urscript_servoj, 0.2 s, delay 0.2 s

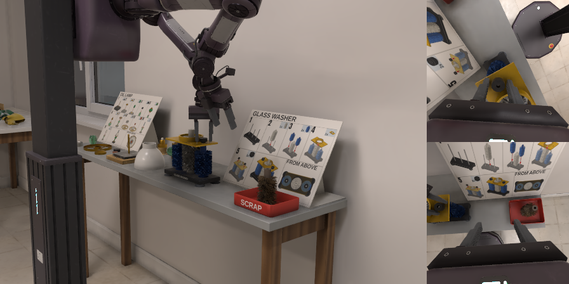R joints 89 72 -121 137 -50 -44 -40, 366 -231 996, 43 1 -90, 1 -100 0, 71. L joints 93 -4 -132 81 -49 9 -129, 444 -24 910, 0 0 -100, -81 58 0, 39. Torso joints 873. Base. Camera -640 -1403 1221, 62 76 -18, 77 -63 1
servoj([1.5533, 1.2504, -2.1157, 2.3933, -0.8662, -0.7762, -0.6924]) # right
rq_move(90) # right
servoj([1.6248, -0.0678, -2.2993, 1.4121, -0.8490, 0.1595, -2.2447]) # left
rq_move(166) # left
set_torso([0.873])
set_base([0.000, 0.000, 0.0000])

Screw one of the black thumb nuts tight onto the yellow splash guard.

servoj([1.5813, 0.0044, -2.1644, 1.4241, -0.9801, 0.0927, -1.7724]) # left
set_base([0.000, 0.000, 0.0003])
